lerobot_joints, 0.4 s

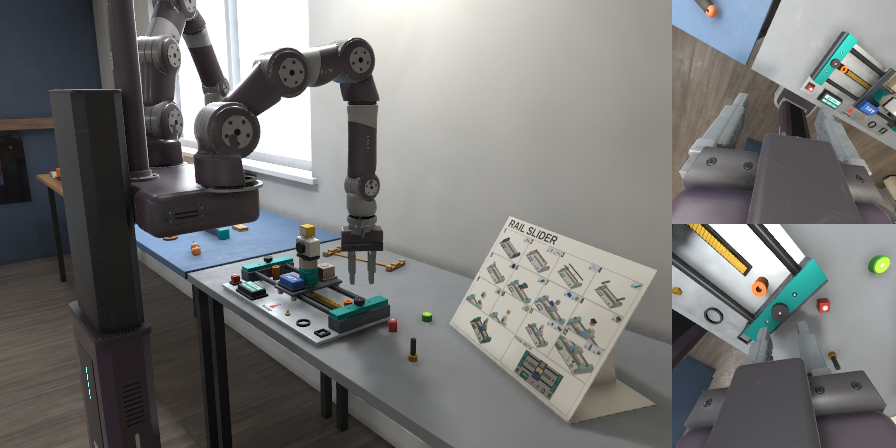R joints 7 48 20 112 -3 0 -58, 372 -225 130, 0 0 -100, 81 -58 0, 34. L joints 34 9 13 126 0 33 -14, 303 351 351, 0 0 -100, 34 -94 0, 85. Torso joints 869. Base. Camera -410 -1140 567, 59 77 -24, 79 -61 -1
{"right_j1.pos": 6.6, "right_j2.pos": 48.1, "right_j3.pos": 20.3, "right_j4.pos": 111.6, "right_j5.pos": -3.1, "right_j6.pos": 0.1, "right_j7.pos": -57.7, "right_grip.pos": 36, "left_j1.pos": 34.0, "left_j2.pos": 8.8, "left_j3.pos": 13.0, "left_j4.pos": 125.5, "left_j5.pos": 0.2, "left_j6.pos": 32.7, "left_j7.pos": -14.2, "left_grip.pos": 91, "t1.pos": 868.9, "forward.pos": 0.0, "left.pos": 0.0, "turn_left.pos": 0.0}

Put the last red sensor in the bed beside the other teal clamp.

{"right_j1.pos": 14.0, "right_j2.pos": 63.2, "right_j3.pos": 9.1, "right_j4.pos": 101.7, "right_j5.pos": -1.6, "right_j6.pos": 5.7, "right_j7.pos": -60.8, "right_grip.pos": 36, "left_j1.pos": 34.1, "left_j2.pos": 7.2, "left_j3.pos": 16.3, "left_j4.pos": 123.7, "left_j5.pos": 0.2, "left_j6.pos": 32.8, "left_j7.pos": -14.2, "left_grip.pos": 91, "t1.pos": 870.6, "forward.pos": -0.1, "left.pos": 0.0, "turn_left.pos": 0.0}
